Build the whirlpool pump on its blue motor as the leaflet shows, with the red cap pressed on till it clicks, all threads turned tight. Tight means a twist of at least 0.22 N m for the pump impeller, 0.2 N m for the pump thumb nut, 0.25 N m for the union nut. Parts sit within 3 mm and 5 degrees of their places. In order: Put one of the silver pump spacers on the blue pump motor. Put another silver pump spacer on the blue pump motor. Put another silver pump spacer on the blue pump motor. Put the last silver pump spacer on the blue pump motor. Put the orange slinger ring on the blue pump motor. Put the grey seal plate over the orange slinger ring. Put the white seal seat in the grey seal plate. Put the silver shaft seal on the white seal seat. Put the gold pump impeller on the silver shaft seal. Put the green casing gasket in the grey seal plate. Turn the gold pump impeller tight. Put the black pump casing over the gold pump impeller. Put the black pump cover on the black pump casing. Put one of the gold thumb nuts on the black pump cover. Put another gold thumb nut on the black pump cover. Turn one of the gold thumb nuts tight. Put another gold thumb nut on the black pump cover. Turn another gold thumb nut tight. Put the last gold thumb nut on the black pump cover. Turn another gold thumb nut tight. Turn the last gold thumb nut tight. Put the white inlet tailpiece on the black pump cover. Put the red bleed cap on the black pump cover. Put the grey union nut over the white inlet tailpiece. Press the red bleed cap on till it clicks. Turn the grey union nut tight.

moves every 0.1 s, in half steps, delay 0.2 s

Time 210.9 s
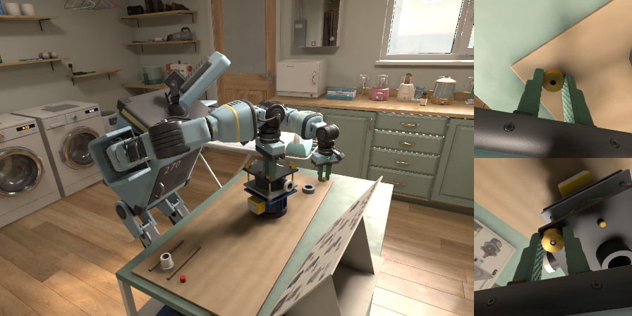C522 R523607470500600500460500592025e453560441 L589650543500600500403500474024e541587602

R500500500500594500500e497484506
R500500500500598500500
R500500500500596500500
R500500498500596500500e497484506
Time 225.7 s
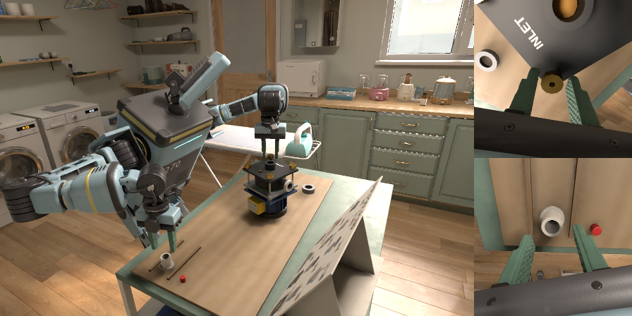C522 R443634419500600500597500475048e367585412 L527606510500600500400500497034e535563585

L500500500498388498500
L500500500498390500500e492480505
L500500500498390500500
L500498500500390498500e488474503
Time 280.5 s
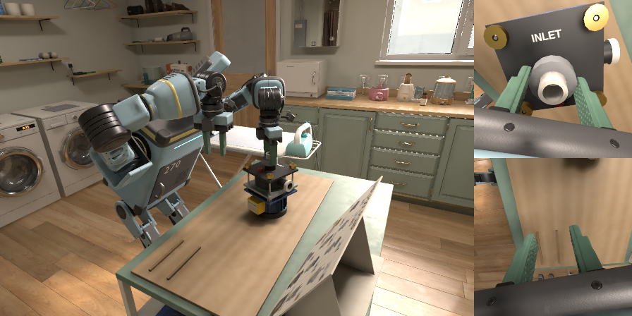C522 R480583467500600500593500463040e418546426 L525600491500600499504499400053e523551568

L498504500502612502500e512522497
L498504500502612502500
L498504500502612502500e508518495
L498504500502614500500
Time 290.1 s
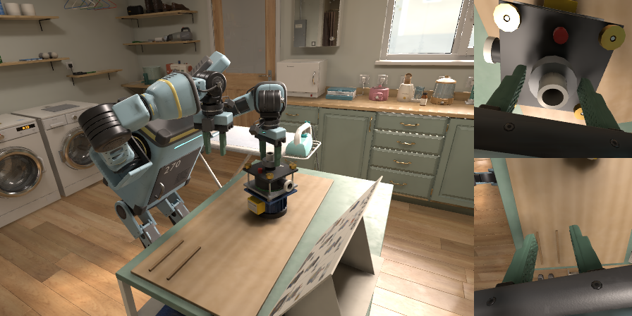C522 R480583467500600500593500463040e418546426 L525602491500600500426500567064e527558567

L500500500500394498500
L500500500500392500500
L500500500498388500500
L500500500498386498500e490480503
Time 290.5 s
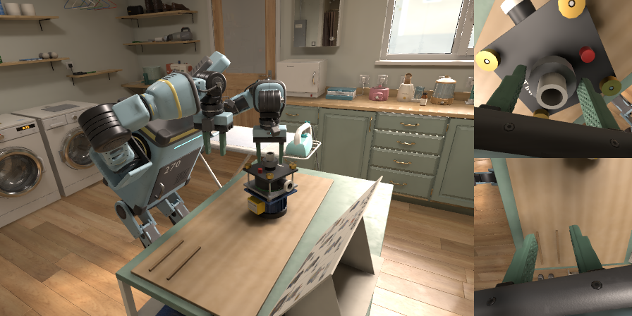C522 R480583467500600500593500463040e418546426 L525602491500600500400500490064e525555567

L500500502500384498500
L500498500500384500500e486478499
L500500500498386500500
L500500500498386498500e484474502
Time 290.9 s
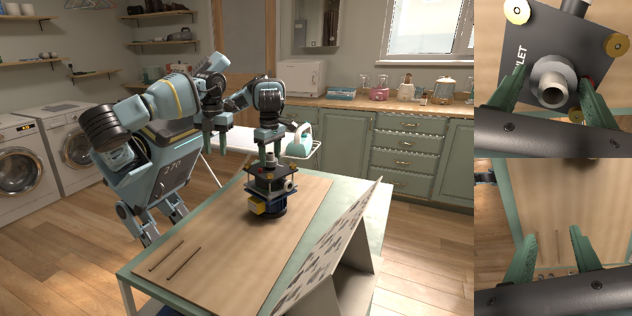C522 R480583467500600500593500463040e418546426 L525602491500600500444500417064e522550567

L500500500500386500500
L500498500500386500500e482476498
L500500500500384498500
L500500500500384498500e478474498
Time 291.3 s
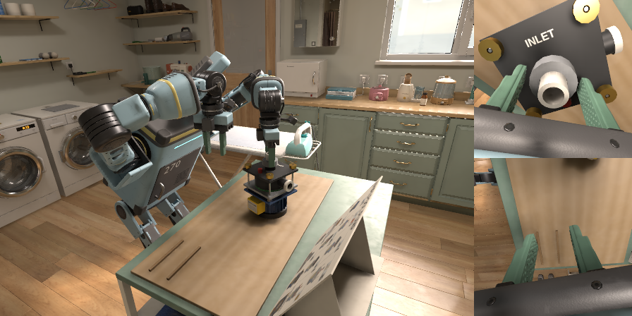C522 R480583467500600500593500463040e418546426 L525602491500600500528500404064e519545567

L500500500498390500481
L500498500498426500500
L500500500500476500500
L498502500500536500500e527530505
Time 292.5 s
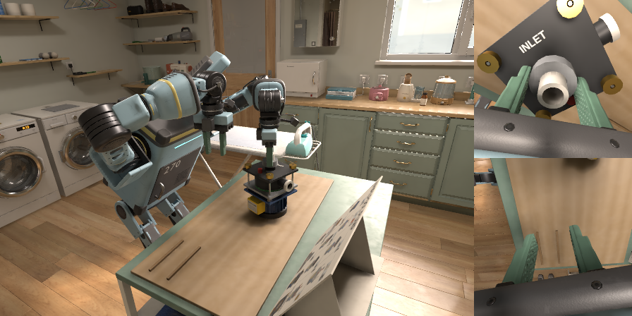C522 R480583467500600500593500463040e418546426 L525602491500600499464499407053e524553568

L500502500502608500500e506514495
L500502500502608500500e502508496
L500502500502612500500
L500502500502614500500e508520495
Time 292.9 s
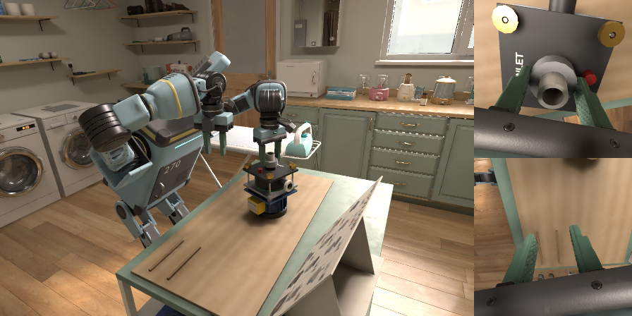C522 R480583467500600500593500463040e418546426 L525602491500600499406499465053e526556567

L498502500502614500500
L498502500502616500500e506516497
L498502500502616500500
L498502500500616502500e506516497
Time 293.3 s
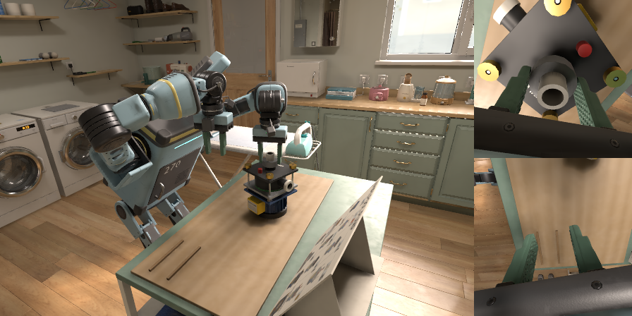C522 R480583467500600500593500463040e418546426 L525602491500600500413500549053e527560567

L498502500500616502500
L498502500502616502500e504514496
L498502500502616502500
L498502500502614502500
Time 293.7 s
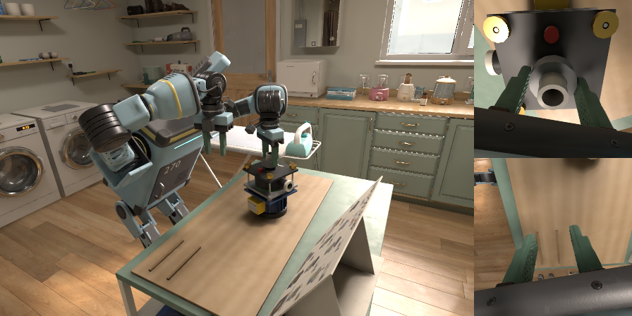C522 R480583467500600500593500463040e418546426 L525602491500600499483501598053e529564566

L498502500504616502500e499510494
L498502500504616500500
L498502500502616500500
L498502500502616500500e501510494
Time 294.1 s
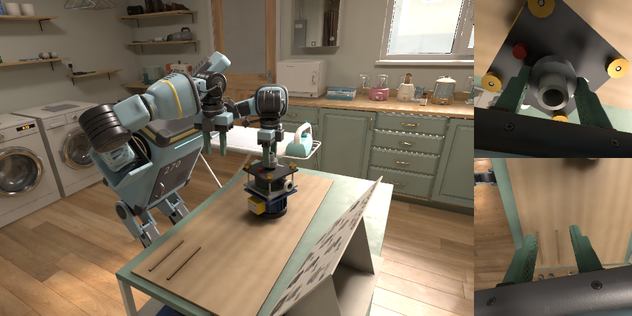C522 R480583467500600500593500463040e418546426 L525602491500600499565501576053e529567565

L498502500502614500500
L498502500502584500500
L498502500502538500500
hold
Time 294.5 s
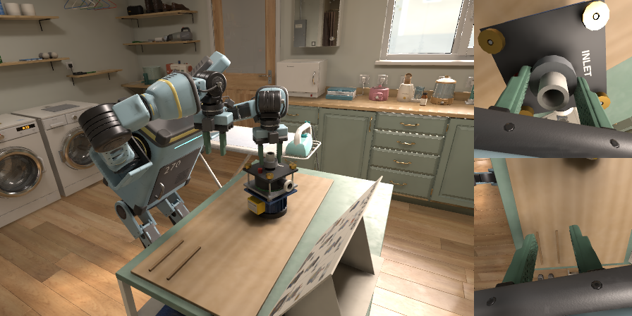C522 R480583467500600500593500463040e418546426 L525602491500600499600500508053e530569565

hold
L498502500500454500511
L498502500500408500500e498490502
L500500500500392498500
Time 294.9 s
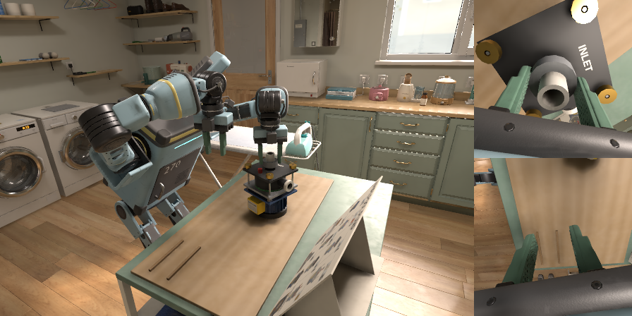C522 R480583467500600500593500463040e418546426 L525602491500600499598500518059e530570565

L502498500500392498500e496484502
L500500500500392500500
L500498500500392500500e496486502
L500500500500392500500
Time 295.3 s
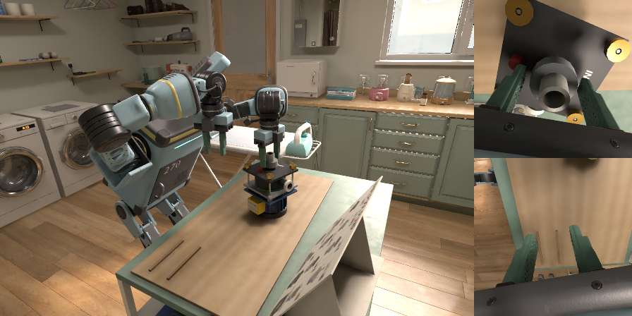C522 R480583467500600500593500463040e418546426 L525603491500600500554500584064e529567565

L500500500500392498500e496486504
L502500500500392498500
L500498500500392500500e494482505
L500500500498392500500
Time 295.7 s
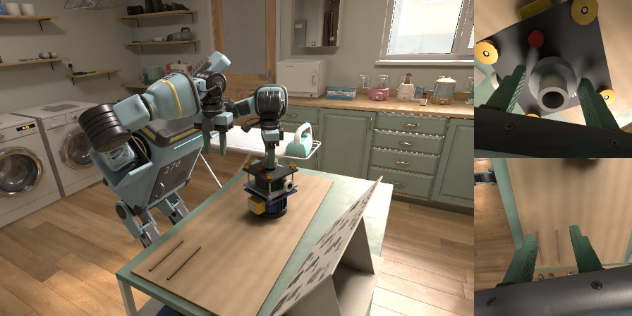C522 R480583467500600500593500463040e418546426 L525602491500600500475500597064e529564566

L500500500500392498500
L500502500500392500500e494484503
L500500500500392500500
L500498502500390498500
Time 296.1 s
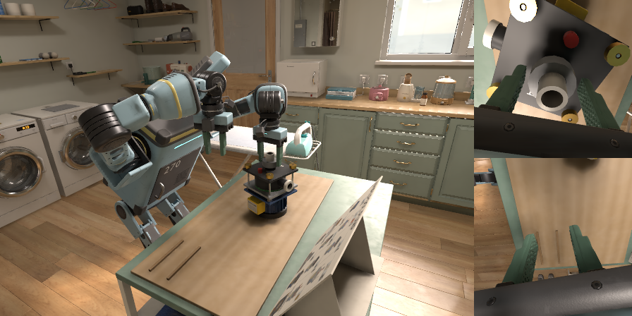C522 R480583467500600500593500463040e418546426 L525603491500600500412500547064e527560566

L500500500500392498500e492482503
L500500500498392500500
L500500500498392500500e492482505
L500500500500392500500
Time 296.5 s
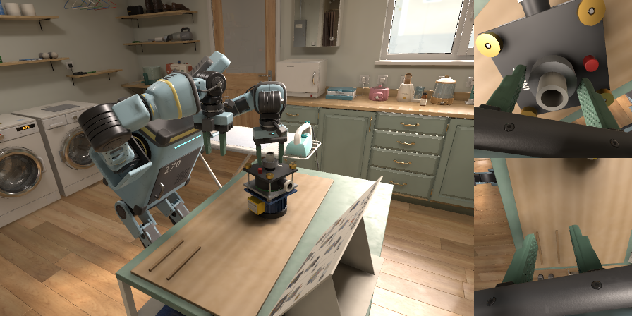C522 R480583467500600500593500463040e418546426 L525603491500600500406500466064e526557567

L500498500500400498481e488478501
L500498500500438498500
L500500500500488500500
L500500500500542502500
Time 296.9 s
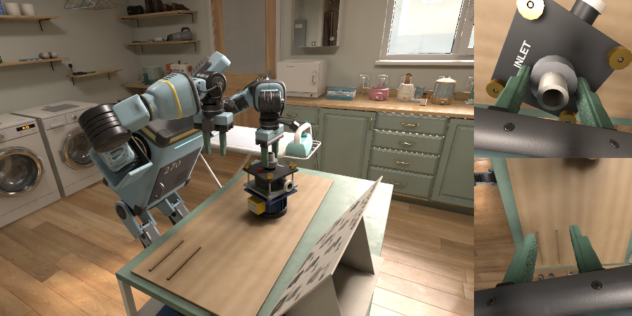C522 R480583467500600500593500463040e418546426 L525602491500600500448500415052e524553567

L500500500500584502500
L500502500500602500500e508514499
L500502500500604500500
L500502500500604502500
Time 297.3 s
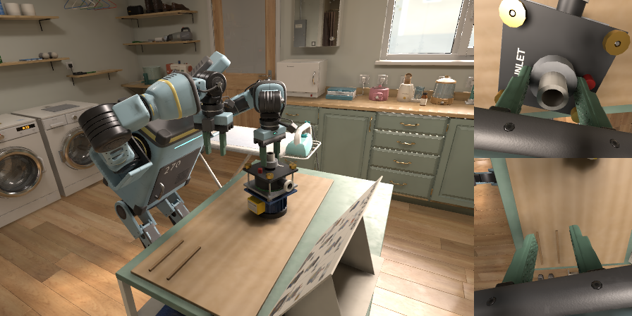C522 R480583467500600500593500463040e418546426 L525602491500600500412500452052e526556567

L500502500500604502500e508518497
L498502500500604502500
L498502500500604502500
L498502500502604502500e504512496
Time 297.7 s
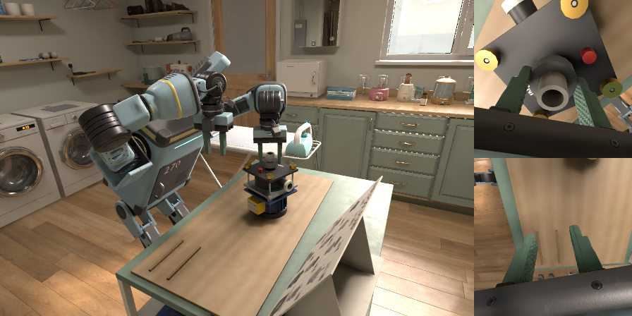C522 R480583467500600500593500463040e418546426 L525603491501600500404501529052e527560567

L498502500502604502500
L498502500502604502500
L498502500502604502500e504514496
L498502500502604504500
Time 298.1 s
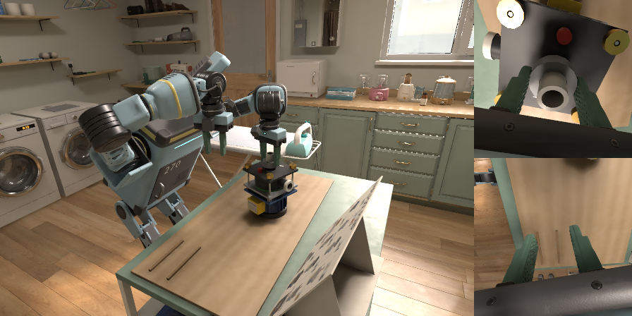C522 R480583467500600500593500463040e418546426 L525603491501600500453501588052e528563566

L498502500502606502500
L500502500502610502500e502510496
L500502500502602502500
L500500500502564500500
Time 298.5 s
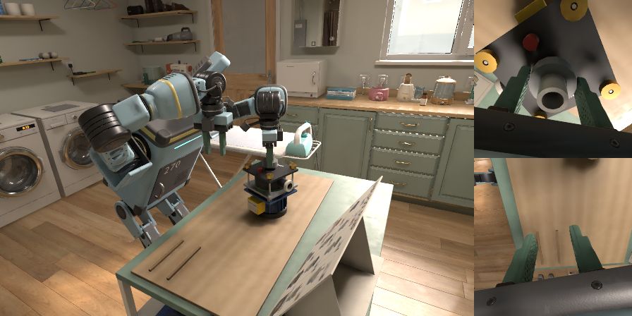C522 R480583467500600500593500463040e418546426 L525603491500600499529501596052e529566566

L500500500502526500500
hold
hold
L500500500500502500511
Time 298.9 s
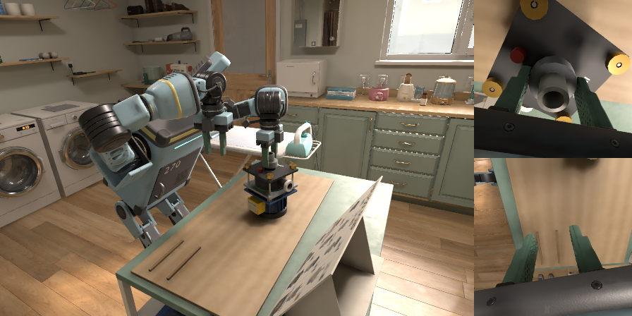C522 R480583467500600500593500463040e418546426 L525603491500600500554500584053e529567565

hold
L500500500
hold
L500498500
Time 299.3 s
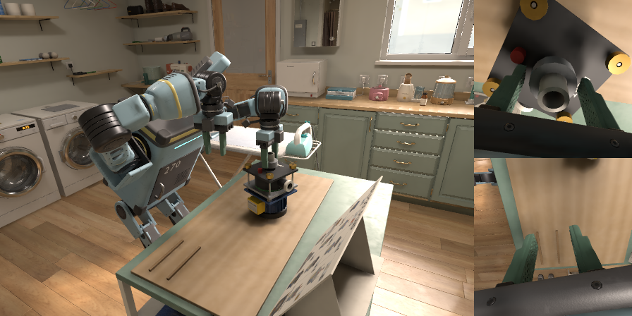C522 R480583467500600500593500463040e418546426 L525603491500600500554500584064e529567565

L500480500
L500456504e488464503
L504440520e488448519
L510434541e498456536
L519454568e514476561
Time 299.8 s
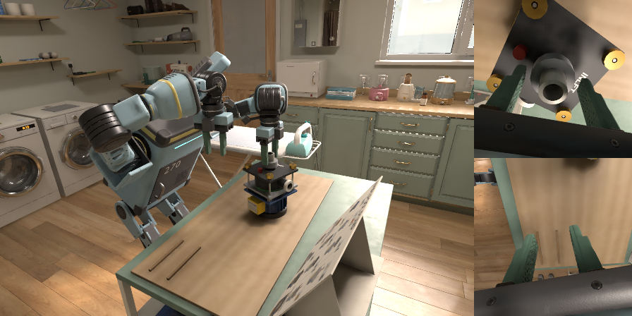C522 R480583467500600500593500463040e418546426 L525596492500600500554500584064e527560567

L526478590e521478588
L529504604e525490604
L529518606e525508608
L527526602e523522600
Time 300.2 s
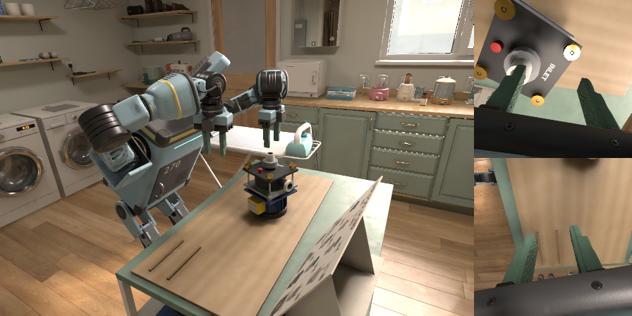C522 R480583467500600500593500463040e418546426 L529588508501600500554500584064e531556585

L524526592e516524591
L517520569
L513514545
L506508521
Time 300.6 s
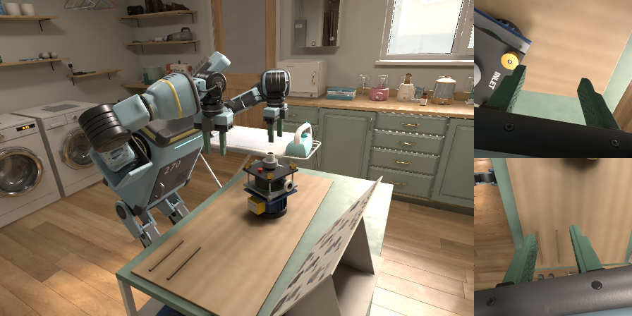C522 R480583467500600500593500463040e418546426 L535594529500600499554500584064e535560605

hold
L500500500
hold
hold
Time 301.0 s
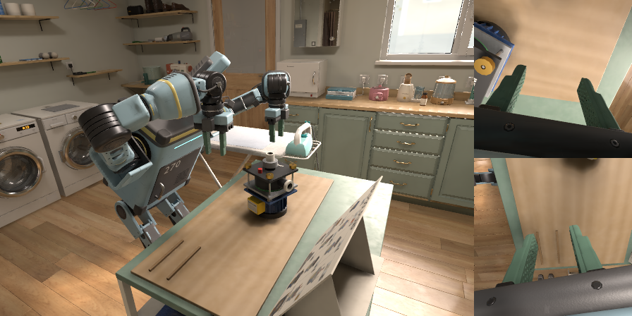C522 R480583467500600500593500463040e418546426 L536595534500600500554500584064e535561608

hold
hold
hold
hold
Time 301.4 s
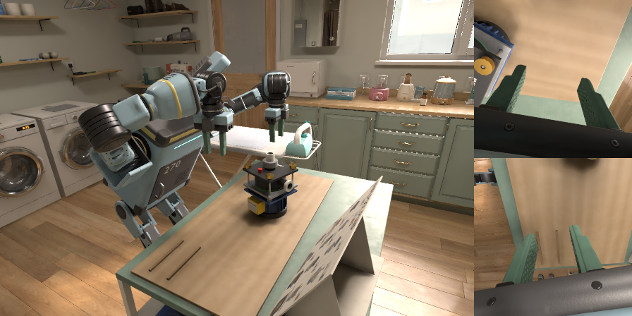C522 R480583467500600500593500463040e418546426 L536595534500600500554500584064e535561608

hold
hold
hold
hold
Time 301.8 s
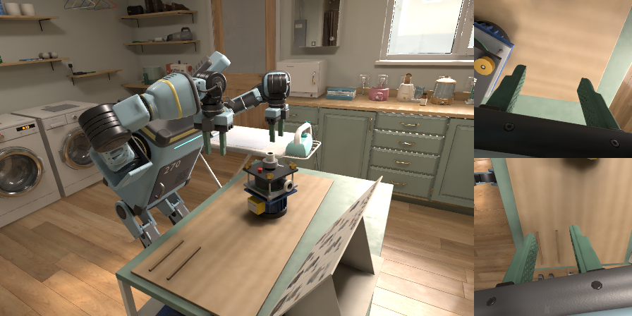C522 R480583467500600500593500463040e418546426 L536595534500600500554500584064e535561607

done
